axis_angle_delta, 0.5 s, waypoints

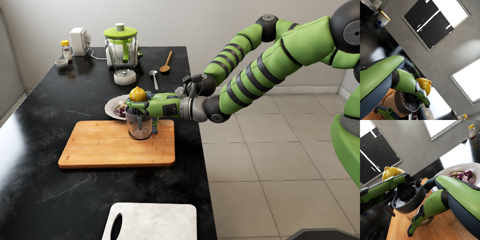R 805 -180 53, 51 73 -45, 83 -55 5, 89, tips 15 -10 144, 23 94 144, 6 94 144. L 808 -182 154, 61 -78 -14, -79 -62 0, 35, tips 15 -6 146, 15 -76 144, 6 -36 67. Camera 717 642 585, -3 -85 -53, -100 4 0

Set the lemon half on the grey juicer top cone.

right position: 0.0 0.0 0.0; rotation: 0.47 0.88 -0.04 0.1; gripper: 7.4; thumb: 0.0 0.4 0.1; index: 0.0 -0.4 0.0; middle: 0.0 -0.4 -0.1
left position: -0.1 0.2 -0.5; gripper: 1.9; thumb: 0.1 -0.9 0.2; index: 0.1 1.2 -0.2; middle: 0.0 0.0 0.0
